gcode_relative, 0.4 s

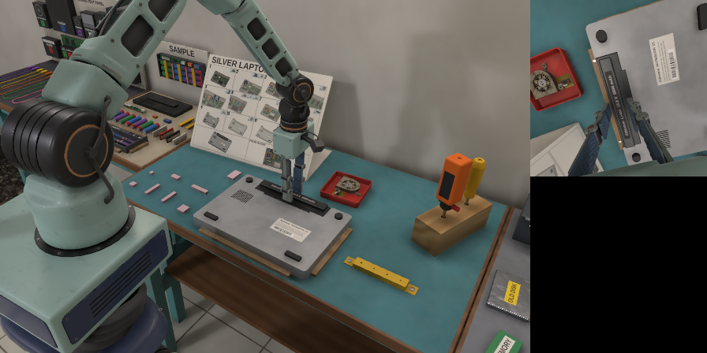R 535 -116 55, 0 -1 -100, -99 12 0, 35. Base. Camera -277 -503 709, 72 41 -56, 49 -87 -2

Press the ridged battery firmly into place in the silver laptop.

G91 G1 X-15.5 Y1.3 Z62.3 A0.1 B0.4 C0.1 S76.0
